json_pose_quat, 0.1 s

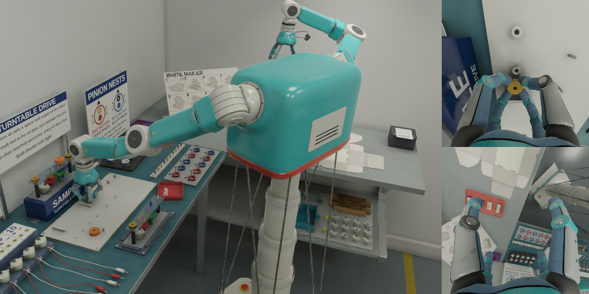R 341 -375 438, 1 1 -100, 0 100 1, 126, tips 0 -73 123, 72 0 123, 0 72 123, -72 0 123. L 533 482 18, -1 -1 -100, -30 -95 1, 20, tips 0 17 122, 17 0 122, 0 -16 122, -16 0 122. Base. Camera -705 1066 925, 62 -64 -46, -70 -71 5
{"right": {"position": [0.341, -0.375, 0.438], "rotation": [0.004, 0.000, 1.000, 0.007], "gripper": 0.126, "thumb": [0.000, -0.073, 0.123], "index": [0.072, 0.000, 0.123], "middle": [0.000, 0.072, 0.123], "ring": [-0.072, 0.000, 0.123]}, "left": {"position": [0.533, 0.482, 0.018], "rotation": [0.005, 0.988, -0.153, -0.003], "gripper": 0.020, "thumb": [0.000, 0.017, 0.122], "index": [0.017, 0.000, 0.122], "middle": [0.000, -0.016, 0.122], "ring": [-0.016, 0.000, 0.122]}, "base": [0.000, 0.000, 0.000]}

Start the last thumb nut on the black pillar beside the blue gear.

{"left": {"position": [0.526, 0.477, 0.031], "gripper": 0.005, "thumb": [0.000, 0.002, 0.114], "index": [-0.004, 0.000, 0.110], "middle": [0.000, 0.006, 0.109], "ring": [0.006, 0.000, 0.109]}}
